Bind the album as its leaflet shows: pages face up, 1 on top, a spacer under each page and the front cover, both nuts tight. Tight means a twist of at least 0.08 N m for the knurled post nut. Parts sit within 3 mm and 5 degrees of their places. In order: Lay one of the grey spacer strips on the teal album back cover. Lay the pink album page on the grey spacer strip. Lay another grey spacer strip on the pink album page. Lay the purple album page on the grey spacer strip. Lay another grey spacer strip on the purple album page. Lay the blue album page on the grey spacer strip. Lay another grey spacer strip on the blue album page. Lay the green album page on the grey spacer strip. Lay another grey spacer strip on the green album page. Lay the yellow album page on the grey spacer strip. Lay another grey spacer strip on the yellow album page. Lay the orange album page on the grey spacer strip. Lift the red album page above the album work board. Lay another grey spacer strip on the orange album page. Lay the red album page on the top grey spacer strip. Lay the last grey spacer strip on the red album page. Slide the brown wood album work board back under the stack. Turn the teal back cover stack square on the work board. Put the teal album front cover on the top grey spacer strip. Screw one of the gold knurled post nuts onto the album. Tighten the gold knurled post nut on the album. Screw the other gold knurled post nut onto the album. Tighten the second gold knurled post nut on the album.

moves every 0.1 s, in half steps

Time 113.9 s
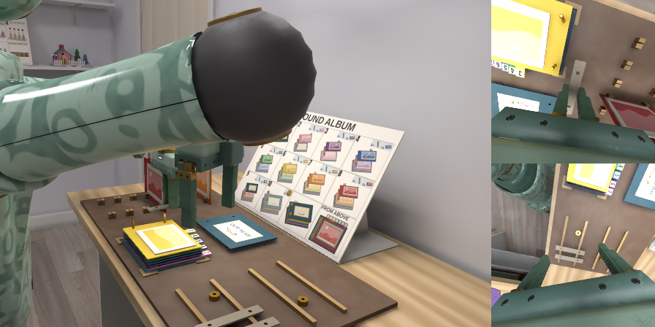C514 R492559401500600500552500585092e503503329 L462585477501600501444500583017e410530528

L429484454499506502500
L446488465499504502500
L466492479
L484496491499502502500
L495498496
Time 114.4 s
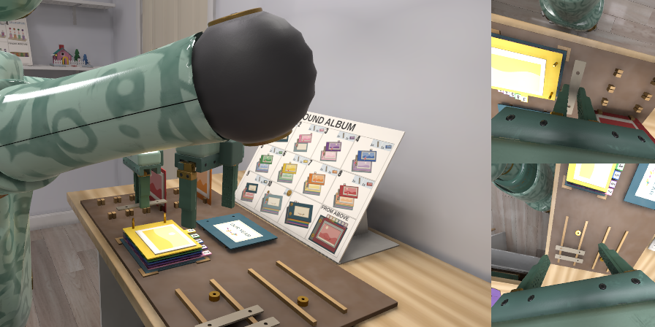C514 R492560401500600500552500585092e503503329 L450582469500600500447500585017e409529529

hold
hold
L512502481e520510487
L524504465e538514476
L527504458
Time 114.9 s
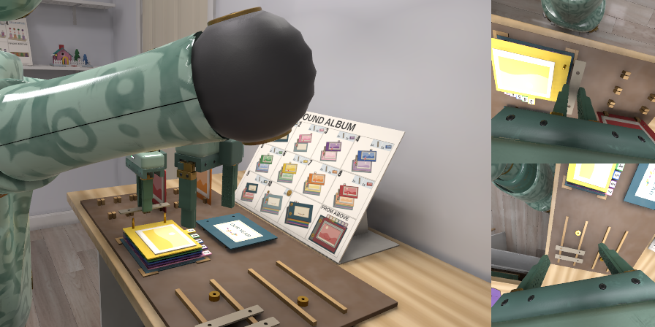C514 R492559401500600500552500585092e503503329 L452582465500600500447500585017e413530526

L523504462
L514506478
L505510494
L500512500498500499500
L497510500
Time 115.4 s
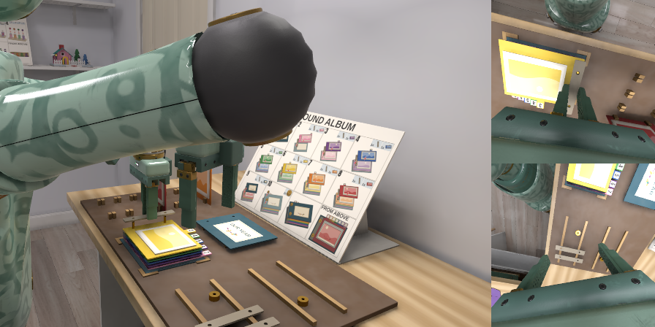C514 R492560401500600500552500585092e503503329 L456585460500600499447501585017e418532522

L498506499
hold
hold
hold
L497510500
L497520500
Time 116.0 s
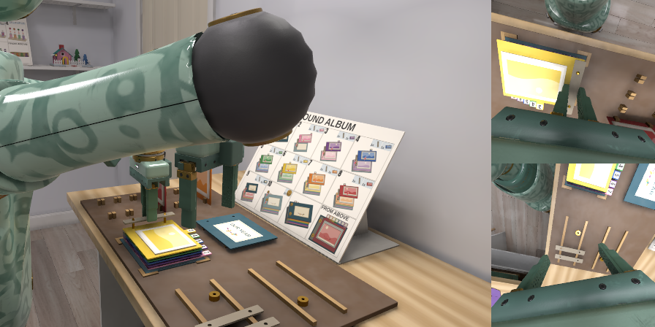C514 R492559401500600500552500585092e503503329 L456586460500600499447501585017e418533523

L500520500
L500512500
L498506499
L498502499500500500510
L498500499500500500504
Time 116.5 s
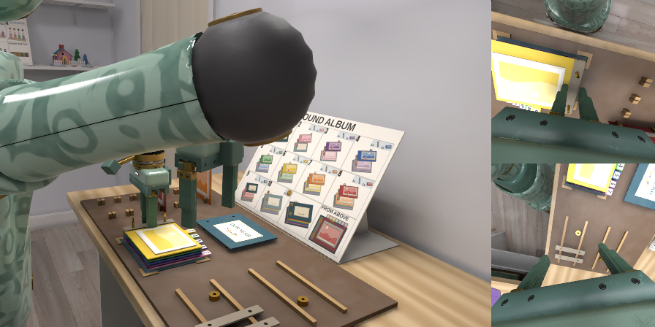C514 R492559401500600500552500585092e503503329 L456590460500600499447501585021e417535523

L501496498
L500472500500498500500
L500446510497496500500
L502432534492486501500
L501428558485474504503
